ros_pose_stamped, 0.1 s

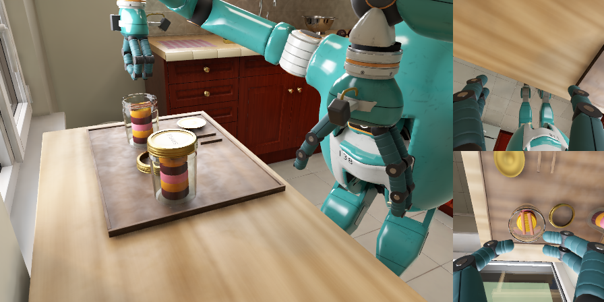R 473 -430 176, 6 1 -100, 23 97 2, 41, tips 0 -30 129, 12 29 131, -12 28 131. L 463 92 129, 0 0 -100, 0 -100 0, 126, tips 0 75 145, 12 -74 147, -12 -74 147. Base. Camera 857 243 363, -64 -63 -45, -71 71 2
right_pose: {position: {x: 0.4726, y: -0.4304, z: 0.1762}, orientation: {x: 0.116, y: 0.993, z: 0.007, w: 0.027}}
right_gripper: {position: 0.0411}
right_thumb: {thumb_x: 0.0000, thumb_y: -0.0298, thumb_z: 0.1295}
right_index: {index_x: 0.0115, index_y: 0.0285, index_z: 0.1310}
right_middle: {middle_x: -0.0115, middle_y: 0.0283, middle_z: 0.1307}
left_pose: {position: {x: 0.4628, y: 0.0916, z: 0.1294}, orientation: {x: -1.000, y: 0.000, z: 0.000, w: 0.000}}
left_gripper: {position: 0.1261}
left_thumb: {thumb_x: 0.0000, thumb_y: 0.0751, thumb_z: 0.1454}
left_index: {index_x: 0.0115, index_y: -0.0740, index_z: 0.1466}
left_middle: {middle_x: -0.0115, middle_y: -0.0740, middle_z: 0.1466}
base: {forward: 0.0000, left: 0.0000, turn_left: 0.000}

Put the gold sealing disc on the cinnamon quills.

right_pose: {position: {x: 0.4703, y: -0.4319, z: 0.1783}, orientation: {x: 0.116, y: 0.993, z: -0.001, w: 0.001}}
right_gripper: {position: 0.0414}
right_index: {index_x: 0.0115, index_y: 0.0296, index_z: 0.1309}
right_middle: {middle_x: -0.0115, middle_y: 0.0293, middle_z: 0.1307}
left_pose: {position: {x: 0.4624, y: 0.0914, z: 0.1296}, orientation: {x: -1.000, y: 0.000, z: 0.000, w: 0.000}}
base: {forward: 0.0000, left: 0.0001, turn_left: 0.000}
